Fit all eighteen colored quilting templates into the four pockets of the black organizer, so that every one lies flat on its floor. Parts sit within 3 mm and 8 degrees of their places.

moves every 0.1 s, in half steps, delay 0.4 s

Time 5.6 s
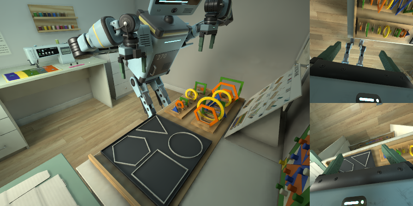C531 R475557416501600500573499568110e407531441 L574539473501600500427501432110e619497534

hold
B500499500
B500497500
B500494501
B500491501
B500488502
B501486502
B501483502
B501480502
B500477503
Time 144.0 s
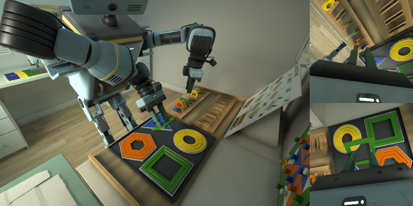C531 R508588356543582463434501425033e433505338 L539576410494599514493514401020e557519477

R510536436527498531500 L484528512490540500500e505510520
R507538450521500525500 L490518508494526500500
R503530472512500514500
R500520490 L498502500498502500500
R500510496500500500500 L498500500
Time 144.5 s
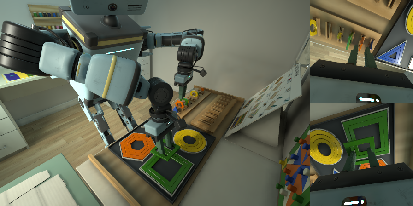C531 R509598334510599493434501425033e431514335 L533588415500600502441502420020e560526485

L498500502500500500500
L500500500
hold
R500500498 L500502500
R498506490 L500508502
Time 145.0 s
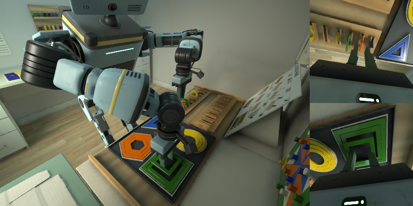C531 R509604328501600501434501425033e437522336 L532589415501600499434500425020e560526487

R498510484 L500518504
R500510488 L500524502
R502508496 L500526502
R500508500 L500522502
R500510500 L502516502500500500480
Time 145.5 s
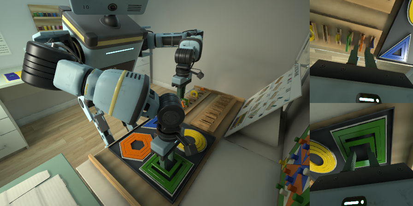C531 R509605327501600500434501425033e437523336 L532591416501600499434500425020e560527487

R500508500 L500508500
R500506500
hold
L500500500
hold
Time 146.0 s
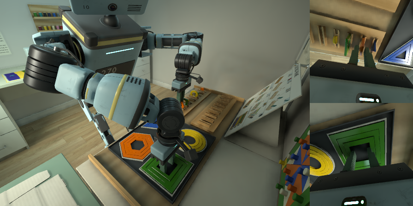C531 R509607326501600500434501425033e438525336 L532596416501600499434500425009e561530487

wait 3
L500494500
R500502500500500500490 L500484498
R500500500500500500490 L500468496502494500500
R502500502502500500497 L500456492504486500500
L498454484508470500500e493468476
R500498500 L499460478512454502500
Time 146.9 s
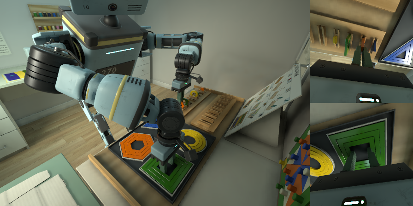C531 R509607326501600500434501425031e438525336 L532595416500600499434500425006e561530487

R500490500 L499468470514442502500
R500484500 L499472468516436500500
R500482502498500498500 L499476466516434500500
R498482508496498498500 L497476466516434500500e479486451
R493474524486494492500 L497478466516434502500e479484457
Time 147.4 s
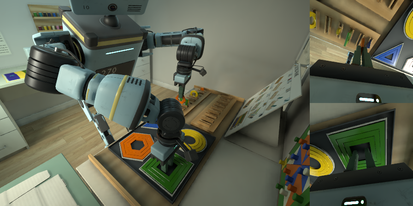C531 R509607326501600501434501425021e438525336 L532585412499600507457505410006e559524482

R487466544478490485500 L497476466516434500500
R482460564471488481500 L495476466514434500500
R478466575467486477500 L495478468514438500500
R480464583463482475500e478454503 L497480468514440502500
R479462587461482475500e496464510 L497480468514442502500
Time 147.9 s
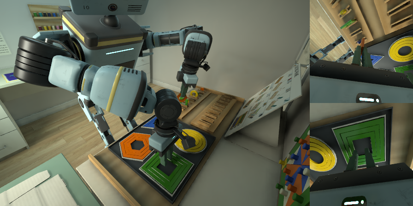C531 R509601330506600494436499423021e435520335 L531578403489598519517520404006e554521469

R487460588461482473500 L497484474512454500500
R500460586465484475500 L498488484508470500500
R504474560476490483500e535498519 L500496492504484500500
R505490524e512520498
Re494534484
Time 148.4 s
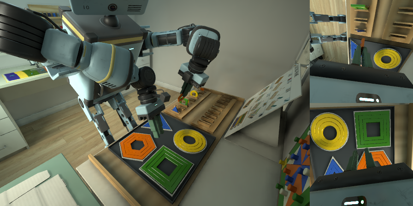C531 R504591351530588464446484417021e429506336 L530572394476595522565533431006e549519460

R508494514494496496540
R525478551480490487500
R540466581471486481500
R547464591467486477500
R549462589467486477500
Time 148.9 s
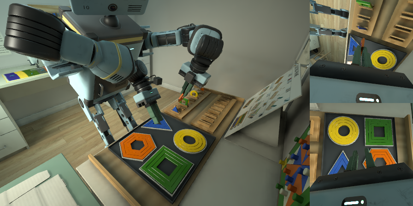C531 R504586361541578453449477417021e434506339 L530571392474594523572534439006e547519458

R547462589467486477500e587490599
R548466583469486479500 L498500500
R548474567473488481500
R543484543480490485500
R532494515488494492500
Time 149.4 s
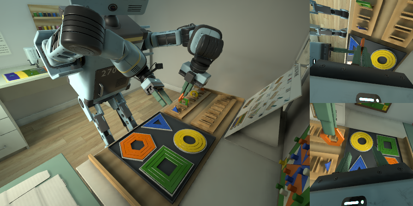C531 R515577383560554441454463419061e454506354 L530571392474594523572534439006e547519458

R520500499
hold
R502502500
hold
hold
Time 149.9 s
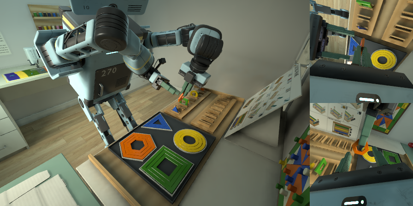C531 R526572396571534438455453424061e467506372 L530571392474594522572534439006e547519458

R510504490500500498500
R521508483
R523510483
R516508486
R508504492
hold
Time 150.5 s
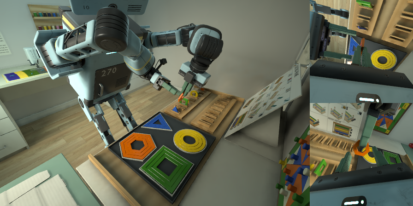C531 R528572395571533438455454424061e467507372 L530571393474594522572534439006e547519458

hold
R500500500500500498483
hold
hold
hold
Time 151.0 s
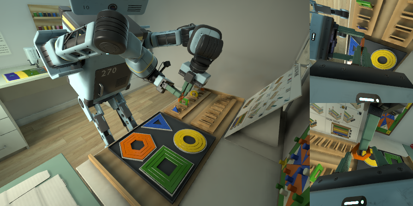C531 R531574392571533438455454424061e467508371 L530571392474594522572534439006e547519458

hold
hold
L500500500500500500514
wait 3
R498504498502500502500 L502496500
R492508496504500504500e496496496 L504488498500502500500
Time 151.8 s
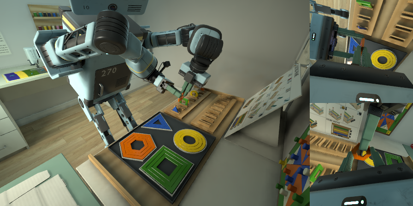C531 R531574392571533438455454424049e467509371 L530571392474594522572534439006e547519458

R476516487508500510500e487490482 L508484504496512500500
R455526473515500518500 L512490514492528500500
R437532456521500527500 L513504528490544500500e517490529
R424534446527500533500 L513520542486558500500
R418534442529500535500e414486412 L513532550484568498500
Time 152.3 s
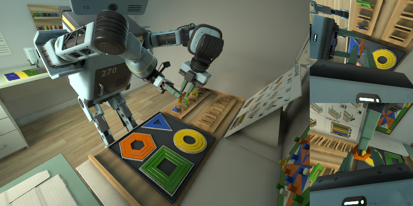C531 R530575391571535438455455423049e467508370 L530570392474594522571534439020e547519457

R416532442531500535500e404482419 L513536552482572497500
R418532442531500537500 L513538550482570497500
R422534442531500539500 L513538550484570500500
R432532444533500539500 L511536550484570500500
R440532444533500541500e413518454 L511536550484570500500
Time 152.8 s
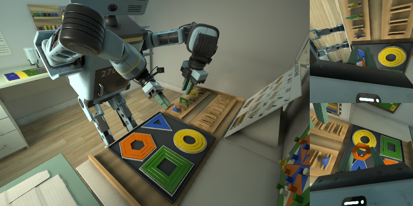C531 R513583379559562449466462414049e452505352 L534573401485597521538525411020e552518466

R444532444535500541500e425530462 L511536550484570498500
R446532446535500541500e439532470 L511534546484568498500
R451532453531500537500e461528481 L509528538486556500500
R461534463525498531500 L505520528492538500500
R475532475515498520500 L504510516496522500500
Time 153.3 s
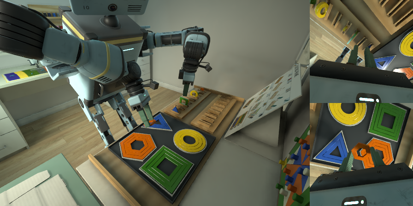C531 R494592364532591473477479405049e425505335 L537583415497599510474509404020e559523484

R486526488508500510500
R494516496 L500500500
hold
R500502500
hold
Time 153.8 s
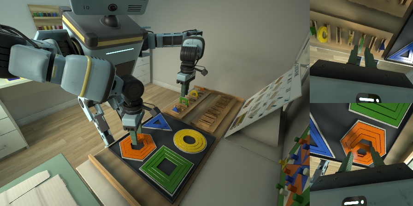C531 R482601352503600498481499402049e415513329 L539589424501600500435500424020e562527497

hold
R506506494 L500508500
R508510488 L500518500
R506510492 L500526498
R502506496 L500526498
R500506500 L500522500e500504498
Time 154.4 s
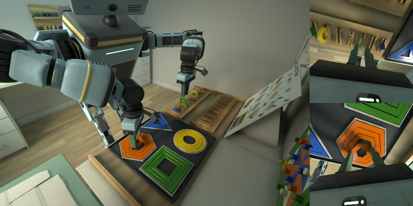C531 R481603352502600499480499402049e415515329 L539589424500600500434500425020e562528497

R500504500 L500516502498500500480
R500504500 L502508500
hold
L500500500
hold
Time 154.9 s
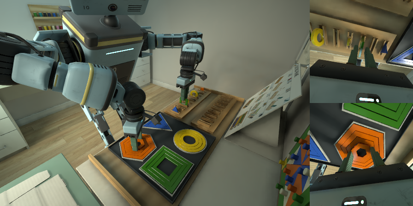C531 R483605350502600499480499402049e416516329 L538595423500600500434500424020e562530497

hold
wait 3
L500494500
R500500500500500500510 L500484498
R500500500500500500505 L498466496502494500500
L498454490504486500500
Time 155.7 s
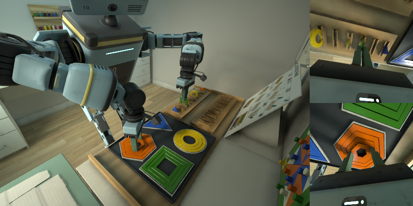C531 R483606350502600499480499402049e417516329 L539596424500600499434500425005e562530497

L495454478508470500500
R500498500 L491462470512454500500
R500490500 L489468462514442500500e488476442
R500482500 L489474456516436502500e484480436
R502482502498500500500 L489476454516434502500e480480433
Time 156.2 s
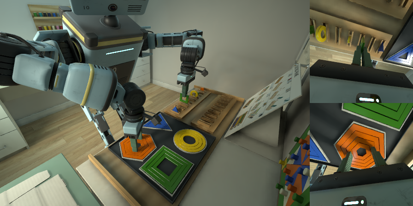C531 R483606350502600499480499402054e417516329 L538589422500600501441501420005e562527496

R506484506498500496500 L487478456516434500500
R519476519494504488500 L487476456516434500500
R531468535489510478507 L485478454516434502500
R546462553483514465500 L485476454516432502500
R556460566481518457500e535470519 L487476454516434500500
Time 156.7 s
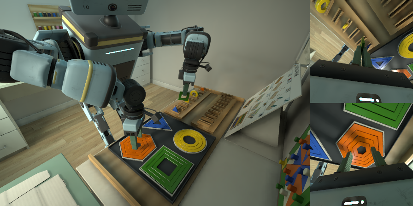C531 R483602351502600498481499402054e416515329 L535581411494599515493514401005e558522480

R560460570479518453500e553474526 L487476456514436500500e473488453
R560460568477518453500e567486530 L487480460514442500500e473490461
R562460568479520453500e581496536 L491484468510456500500e481494471
R562460570479520453500e593506545 L495492480506474500500e487500482
R560456570479520453500e600506559 L498494492502488500500e494498494
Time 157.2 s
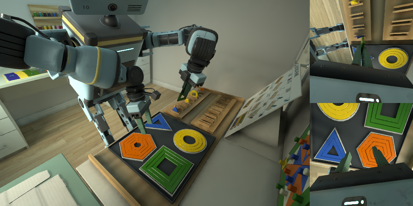C531 R494593363529594483468493406061e420509332 L532574399481596522550529419005e551520465

R558454570479518453500e604506575 L500500498e500500496
R558454568477518451500e604510587
R556454566479518453500e595520593
R554462556483516460500e577512590
R549476535485514468500e558492586
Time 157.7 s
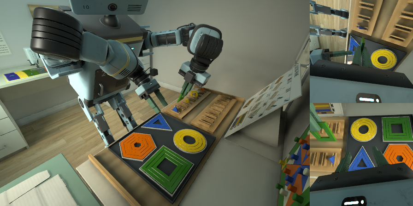C531 R510582382559569458448492415061e443508343 L530571393474594522571534439005e547518458

R538488513489508480500e534488563
R526496499494504490500
R512502494
hold
hold
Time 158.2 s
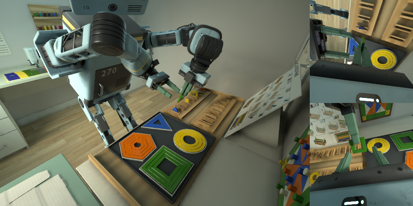C531 R524572396571536439435500424061e466509367 L530571393474594522571534439005e547519458

R500500500
R502500498
R510504490
R520510485
R521510483
R516508486
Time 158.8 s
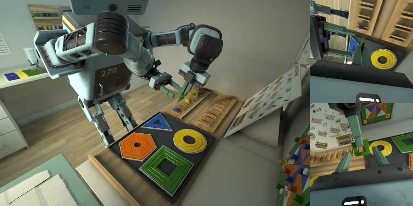C531 R527572395571533438434500425061e467509371 L530571393474594522571534439005e547519458

R508504492
hold
R500500500
R500500500500502498482
hold
